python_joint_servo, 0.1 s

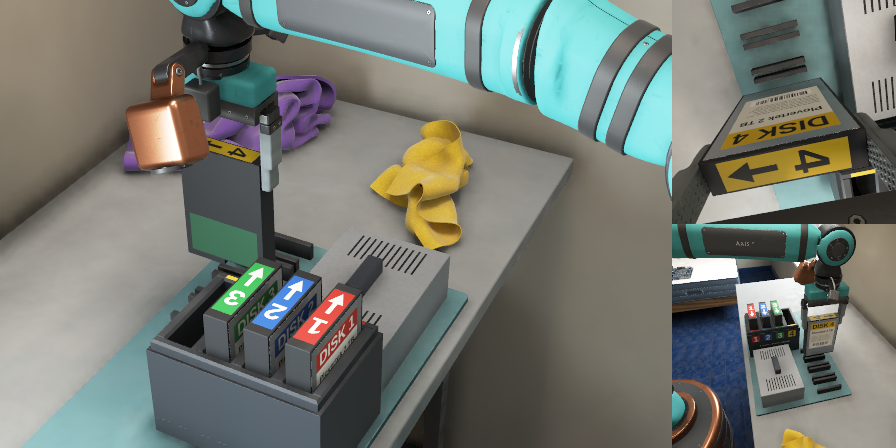R joints 33 8 86 0 86 -100, 632 -371 201, 0 0 -100, -92 39 0, 101. Camera 420 631 839, 7 -81 -58, -100 -9 0
arm.servo_j([0.577, 0.139, 1.503, 0.001, 1.497, -1.745])
arm.gripper.move(0.101)

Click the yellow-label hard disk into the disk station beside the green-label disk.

arm.servo_j([0.552, 0.124, 1.431, -0.002, 1.583, -1.524])
arm.gripper.move(0.091)
